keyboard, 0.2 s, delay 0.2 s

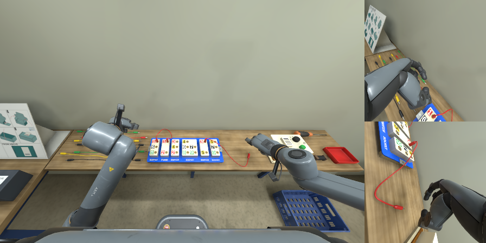R 372 538 318, 35 85 40, -59 -14 80, 13, tips 17 26 107, 26 67 109, 6 44 75, -13 41 67. L -221 411 357, 42 70 58, 88 -16 -44, 9, tips 17 -28 107, 26 -64 109, 6 -44 75, -13 -40 67. Base. Head 0 48. Camera 626, 0 74 67, 100 0 0

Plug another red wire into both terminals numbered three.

R> f12 i3 e1 l3 x2 thumb 1 1 0 middle 0 0 -1 L> x1
